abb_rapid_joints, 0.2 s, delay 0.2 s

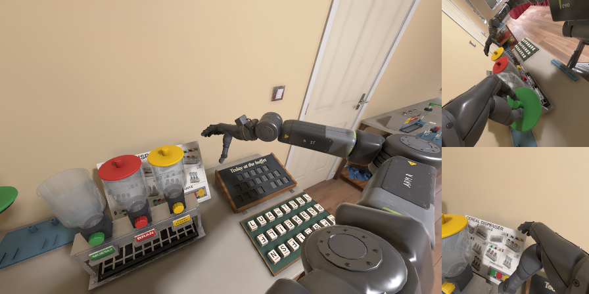R joints 61 95 -58 116 -93 28 -137, 464 -371 346, 35 49 -80, 94 -19 30, 96, tips 15 -22 117, 21 116 118, 4 116 119, -13 117 116, -28 112 97. L joints 99 27 -68 54 118 -103 -66, 525 154 421, 0 0 -100, 26 96 0, 8, tips 15 -29 124, 16 -59 125, 6 -45 63, -10 -42 56, -22 -42 51. Torso joints 342. Base. Head -41 32. Camera 65 -61 674, 63 -56 -54, -66 -75 1
T_ROB_R: MoveAbsJ [61.3,95.1,-58.4,116.0,-93.1,28.5,-136.8], vmax, fine, tool0;
T_ROB_R: g_MoveTo 96.0;
T_ROB_R: Set_thumb [14.9,-22.2,117.3];
T_ROB_R: Set_index [21.0,116.1,118.2];
T_ROB_R: Set_middle [4.1,116.3,119.2];
T_ROB_R: Set_ring [-12.6,116.8,115.7];
T_ROB_R: Set_little [-27.7,112.2,96.6];
T_ROB_L: MoveAbsJ [98.8,27.1,-67.9,54.1,117.7,-103.4,-66.4], vmax, fine, tool0;
T_ROB_L: g_MoveTo 7.7;
T_ROB_L: Set_thumb [15.1,-29.0,124.2];
T_ROB_L: Set_index [15.7,-58.6,125.4];
T_ROB_L: Set_middle [6.4,-44.8,62.9];
T_ROB_L: Set_ring [-10.0,-42.5,55.8];
T_ROB_L: Set_little [-21.8,-41.8,51.0];
Set_torso [341.5];
Set_base [0.0,0.0,0.0];
Set_head [-41.4,32.4];

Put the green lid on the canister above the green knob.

T_ROB_R: MoveAbsJ [61.2,95.1,-58.4,116.0,-93.2,28.5,-136.7], vmax, fine, tool0;
T_ROB_R: Set_thumb [14.9,-22.4,117.2];
T_ROB_R: Set_index [21.0,116.7,117.5];
T_ROB_R: Set_middle [4.1,116.9,119.4];
T_ROB_R: Set_ring [-12.6,116.9,115.6];
T_ROB_R: Set_little [-28.0,113.7,95.3];
T_ROB_L: MoveAbsJ [102.2,16.7,-69.1,49.1,118.0,-100.4,-61.2], vmax, fine, tool0;
T_ROB_L: g_MoveTo 0.0;
T_ROB_L: Set_thumb [16.1,-41.3,121.2];
T_ROB_L: Set_index [17.8,-47.4,122.3];
T_ROB_L: Set_middle [6.3,-44.8,62.8];
T_ROB_L: Set_ring [-10.5,-42.0,56.0];
T_ROB_L: Set_little [-21.4,-41.8,50.9];
Set_base [0.1,0.0,0.0];
Set_head [-41.3,32.4];
